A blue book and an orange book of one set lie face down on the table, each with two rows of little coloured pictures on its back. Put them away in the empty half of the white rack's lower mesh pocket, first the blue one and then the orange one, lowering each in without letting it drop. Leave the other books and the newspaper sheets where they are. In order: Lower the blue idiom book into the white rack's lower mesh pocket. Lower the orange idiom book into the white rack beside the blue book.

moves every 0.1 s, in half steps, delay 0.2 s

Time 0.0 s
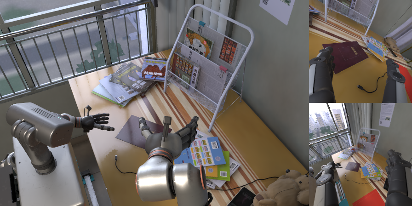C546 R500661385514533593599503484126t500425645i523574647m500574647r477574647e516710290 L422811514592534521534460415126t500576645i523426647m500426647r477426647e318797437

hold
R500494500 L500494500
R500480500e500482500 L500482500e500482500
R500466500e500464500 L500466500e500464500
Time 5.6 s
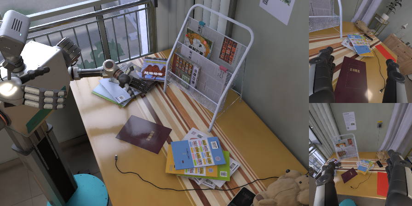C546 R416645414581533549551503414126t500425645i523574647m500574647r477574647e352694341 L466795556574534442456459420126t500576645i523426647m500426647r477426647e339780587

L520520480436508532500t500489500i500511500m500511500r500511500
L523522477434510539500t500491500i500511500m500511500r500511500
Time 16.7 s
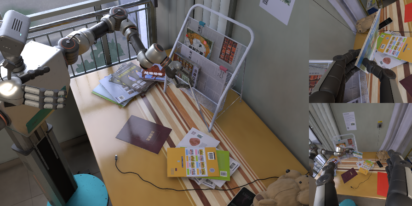C546 R416645414581533549551503414126t500425645i523574647m500574647r477574647e352694341 L532756531572556460431560460000t500513642i523497647m500496646r477496646e439715621

L500470566479476516500t500481492i500521487m500517490r500518489
L500472566481478515500
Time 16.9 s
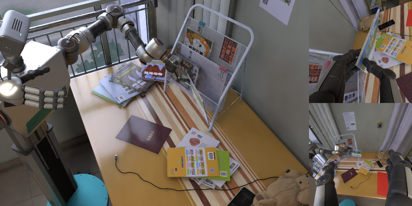C546 R416645414581533549551503414126t500425645i523574647m500574647r477574647e352694341 L532753538572558462431552449000t500513642i523498647m500496646r477496646e435713624

L506474566482482516500
L512476567481486518500
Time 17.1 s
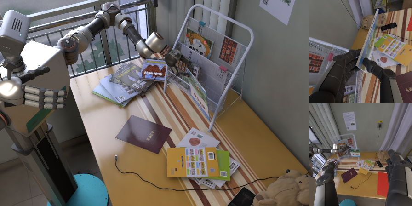C546 R416645414581533549551503414126t500425645i523574647m500574647r477574647e352694341 L532750545572560463433543439000t500513642i523498647m500497646r477496646e431711626

L518482569482490519500e483498511
L524486573484494518500
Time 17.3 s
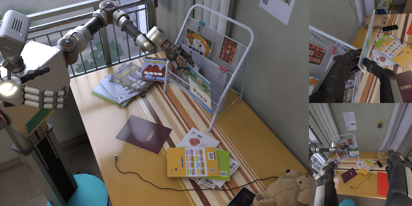C546 R416645414581533549551503414126t500425645i523574647m500574647r477574647e352694341 L533748553570562464435534432000t500513642i523498647m500497645r477497645e427709628

L527486570484498518500
L527488568485498519500
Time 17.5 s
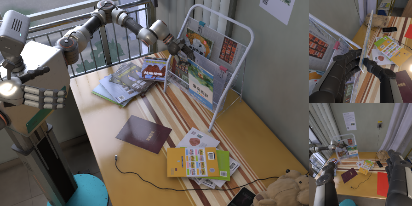C546 R416645414581533549551503414126t500425645i523574647m500574647r477574647e352694341 L535746561566564462435524428000t500514643i523498647m500497645r477497645e425709630

L522490554487500515500
L515494539490500510500
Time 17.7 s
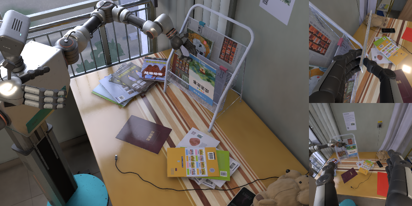C546 R416645415581533549551503414126t500425645i523574647m500574647r477574647e352694341 L538745569562566458434515427000t500514643i523498647m500497645r477497645e424709630

L508496519
L502496506498500501500m500515491r500515491
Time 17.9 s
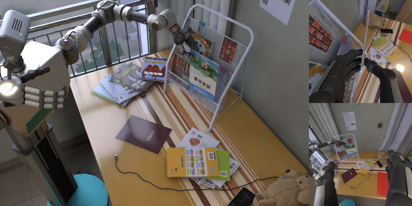C546 R416645415581533549551503414126t500425645i523574647m500574647r477574647e352694341 L541744574558568455433508426000t500514643i523498647m500498645r477497645e425708629

hold
hold
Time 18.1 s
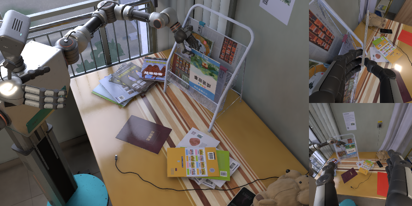C546 R416645415581533549551503414126t500425645i523574647m500574647r477574647e352694341 L541744576557568454433506426000t500514643i523498647m500498645r477497645e426709629

L509498508499504498500
L522500518495508496500
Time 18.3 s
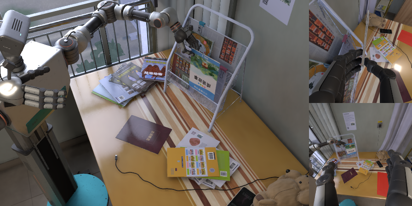C546 R416645414581533549551503414126t500425645i523574647m500574647r477574647e352694341 L541743576557568454433506426000t500514643i523498647m500498645r477497645e426709629

L534504527495508496500
L537512532496506498500i500521486r500515492
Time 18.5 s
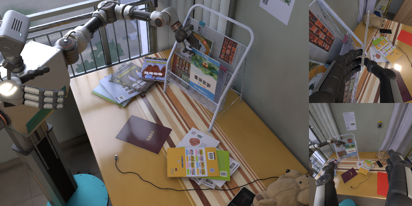C546 R416645414581533549551503414126t500425645i523574647m500574647r477574647e352694341 L543743577556567452431506428000t500514643i523498647m500498645r477497644e427709628

L530526525
L517540515
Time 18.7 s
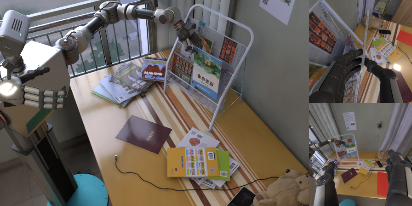C546 R416645415581533549551503414126t500425645i523574647m500574647r477574647e352694341 L547744580555566449429505429000t500514643i523498647m500498645r477497644e429709627

L505548506
L496552498
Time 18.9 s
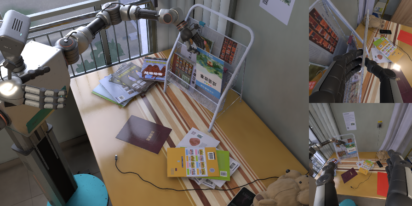C546 R416645415581533549551503414126t500425645i523574647m500574647r477574647e352694341 L550748583555566448429505430000t500515643i523499646m500498645r477497645e432710626

L493556498499500498500
L493556498
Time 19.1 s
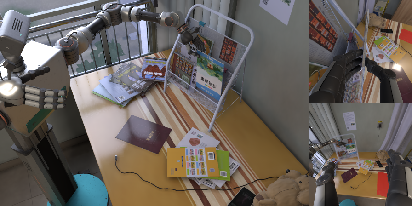C546 R416645414581533549551503414126t500425645i523574647m500574647r477574647e352694341 L550754583555566448429505430000t500515643i523499646m500498645r477497645e433710625

L495550496
L496542495498500501500
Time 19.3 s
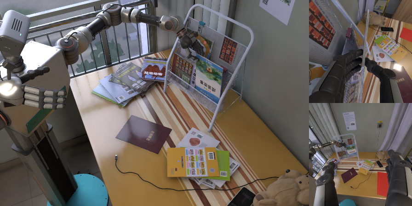C546 R416645414581533549551503414126t500425645i523574647m500574647r477574647e352694341 L549760583555565448429505430000t500515643i523499646m500498645r477497645e433711625

L496532498
L496524498498500501500
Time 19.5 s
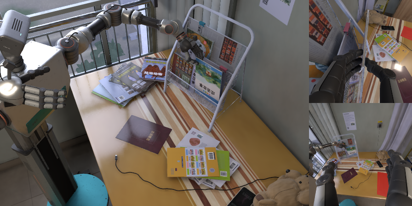C546 R416645415581533549551503414126t500425645i523574647m500574647r477574647e352694341 L549765582555565448429504430000t500515643i523499646m500498645r477497645e433711625

L497512500
hold
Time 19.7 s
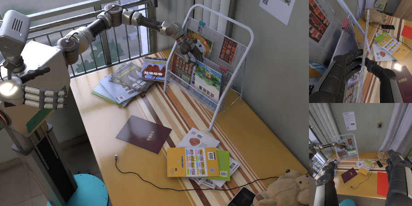C546 R416645414581533549551503414126t500425645i523574647m500574647r477574647e352694341 L549769582555565448429504430000t500515643i523499646m500498645r477497645e434712625

hold
hold
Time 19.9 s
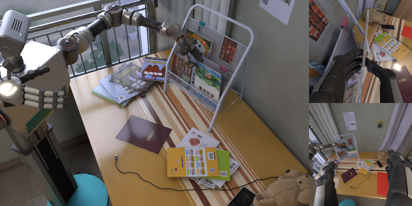C546 R416645414581533549551503414126t500425645i523574647m500574647r477574647e352694341 L549769582555565448429503430000t500515643i523499646m500498645r477497645e434712624

L503504500t500484494i500516490m500511494r500512494
L505504504t500495498i500506497m500504498r500504498
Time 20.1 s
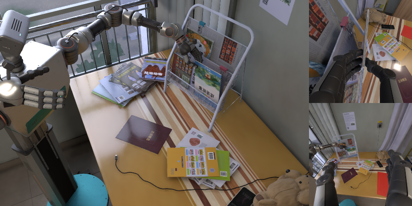C546 R416645414581533549551503414126t500425645i523574647m500574647r477574647e352694341 L548769582555565448429503430000t500515643i523499646m500498645r477497645e434712624

L506502505502498499500t500501500i500499500m500499500r500499500
L511502507505494496500t500501500i500499500m500499500r500499500
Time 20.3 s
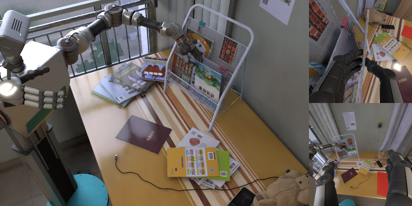C546 R416645414581533549551503414126t500425645i523574647m500574647r477574647e352694341 L549769582555565448429503430000t500515643i523499646m500498645r477497645e434712624

L511500511508486491500t500502500i500499500m500498500r500498500
L513496513513478487500t500502500i500499499m500498500r500498500
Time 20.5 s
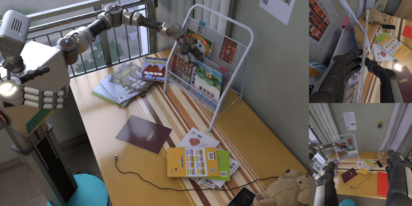C546 R416645414581533549551503414126t500425645i523574647m500574647r477574647e352694341 L550769583556565449430505429002t500516643i523497647m500496645r477496645e434712624

L511488514515474483500t500504500i500497499m500496500r500496500
L509478511515474481500i500497499m500497500r500497500
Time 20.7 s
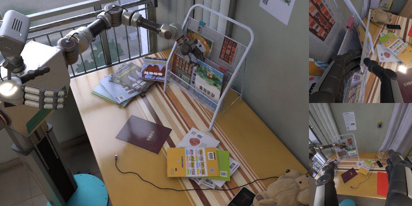C546 R416645414581533549551503414126t500425645i523574647m500574647r477574647e352694341 L551770584561565455435510425004t500517644i523496647m500495645r477495645e434712625

L507472509514476482500t500502500
L507468509513478485500t500500501i500497500m500496500r500496500
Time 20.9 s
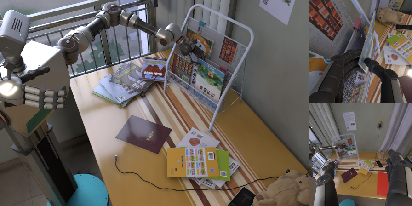C546 R416645414581533549551503414126t500425645i523574647m500574647r477574647e352694341 L553768586569564466443519420008t500519644i523495646m500493645r477493645e432711626

L503462510510482487500i500492501m500493501r500493501
L497454510505488491500t500498501i500493501
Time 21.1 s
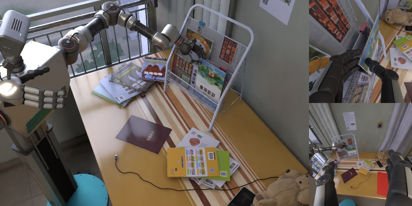C546 R416645414581533549551503414126t500425645i523574647m500574647r477574647e352694341 L553764587576561475452526416010t500520644i523493646m500492645r477492645e430711627

L483452498504494495500t500497501i500493501m500495501
L465454481506500498500t500498500i500496500r500497500
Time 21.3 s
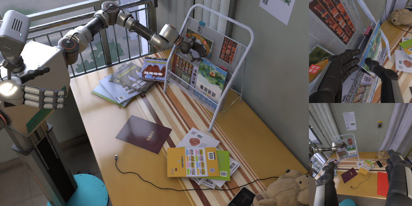C546 R416645414581533549551503414126t500425645i523574647m500574647r477574647e352694341 L554760588579558482458531415014t500520644i523489646m500488646r477488646e429711628

L448468462510506500500t500499500m500498500r500498501e471494515
L438484447512510503500e473498514
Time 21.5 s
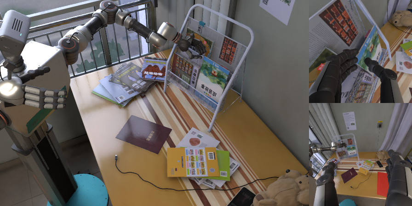C546 R416645415581533549551503414126t500425645i523574647m500574647r477574647e352694341 L551755588580557484460533415015t500518645i523485647m500486646r477486646e426709629

L439500438515512503500m500499500
L443518430517514502500
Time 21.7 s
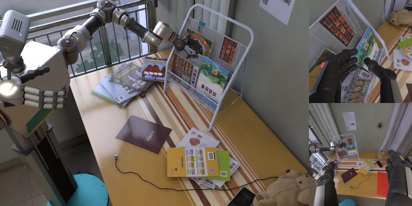C546 R416645414581533549551503414126t500425645i523574647m500574647r477574647e352694341 L545752583580558485457536417016t500518645i523484646m500485646r477484646e423708630

L453536423517512502500
L459546418518512504500
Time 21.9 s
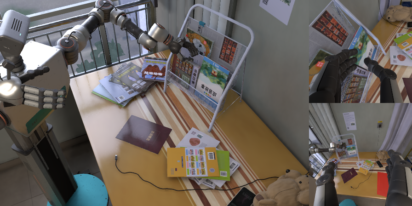C546 R416645414581533549551503414126t500425645i523574647m500574647r477574647e352694341 L538752576579560485453541422016t500518645i523484646m500484646r477484647e421708631

L462550415518514504500
L462552418517514502500
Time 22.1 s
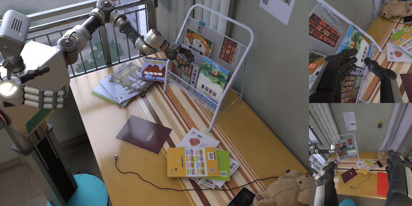C546 R416645415581533549551503414126t500425645i523574647m500574647r477574647e352694341 L532757567578561485450546427016t500518645i523484646m500484646r477484647e422708631

L461552417517512502500
L461550417517512502500
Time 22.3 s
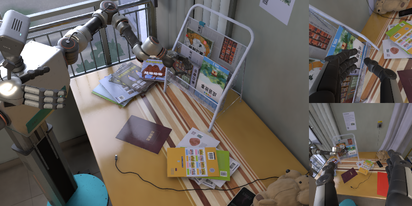C546 R416645414581533549551503414126t500425645i523574647m500574647r477574647e352694341 L528762558576563486446551433016t500518645i523484646m500484646r477484647e426710629

L462550418518514504500
L462552418518514504500
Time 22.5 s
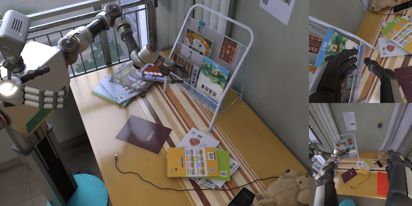C546 R416645414581533549551503414126t500425645i523574647m500574647r477574647e352694341 L524768548575564487443555439016t500518645i523484646m500484646r477484647e431713626

L461552417517512502500
L461550417517512502500e561536445
